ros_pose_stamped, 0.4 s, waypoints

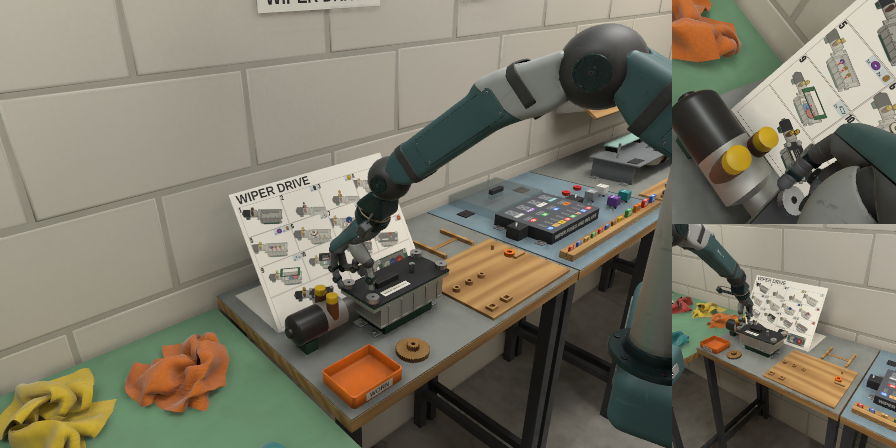R 93 658 962, -2 -21 -98, 8 97 -21, 35, tips 15 13 124, 18 83 126, 6 44 75. Base. Camera -610 209 1472, 75 52 -41, 55 -83 -4
pose: {position: {x: 0.0934, y: 0.6577, z: 0.9623}, orientation: {x: -0.042, y: -0.994, z: 0.104, w: 0.006}}
gripper: {position: 0.0353}
thumb: {thumb_x: 0.0150, thumb_y: 0.0132, thumb_z: 0.1242}
index: {index_x: 0.0180, index_y: 0.0833, index_z: 0.1256}
middle: {middle_x: 0.0061, middle_y: 0.0437, middle_z: 0.0745}
base: {forward: 0.0000, left: 0.0000, turn_left: 0.000}

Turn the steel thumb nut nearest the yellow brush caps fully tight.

pose: {position: {x: 0.1057, y: 0.6451, z: 0.9617}, orientation: {x: -0.049, y: -0.994, z: 0.100, w: 0.003}}
gripper: {position: 0.0246}
thumb: {thumb_x: 0.0150, thumb_y: 0.0133, thumb_z: 0.1243}
index: {index_x: 0.0131, index_y: 0.0778, index_z: 0.1246}
middle: {middle_x: 0.0060, middle_y: 0.0436, middle_z: 0.0741}
base: {forward: -0.0003, left: 0.0000, turn_left: 0.002}
